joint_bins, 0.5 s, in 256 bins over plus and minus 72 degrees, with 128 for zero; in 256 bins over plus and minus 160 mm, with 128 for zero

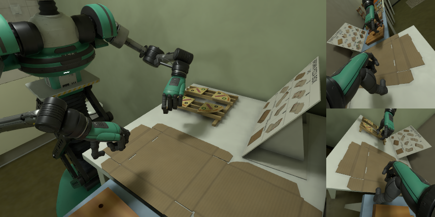R joints 50 36 -38 89 82 -76 -43, 528 -115 900, 0 9 -100, 26 96 9, 29, tips 16 16 107, 16 78 108, 6 43 75, -10 40 66, -21 39 59. L joints 39 44 -28 98 82 -75 -41, 506 170 900, 2 -9 -100, -36 93 -9, 30, tips 16 -16 107, 16 -78 108, 6 -44 75, -10 -40 66, -21 -39 60. Torso joints 257. Base. Camera 968 -350 1317, -60 62 -50, 74 67 -4

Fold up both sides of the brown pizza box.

138 115 123 98 138 114 86 78 128 128 128 128 128 128 128 128 128 128 128 128 128 128 128 140 117 122 99 138 113 88 78 128 128 128 128 128 128 128 128 128 128 128 128 128 128 128 128 128 128 128
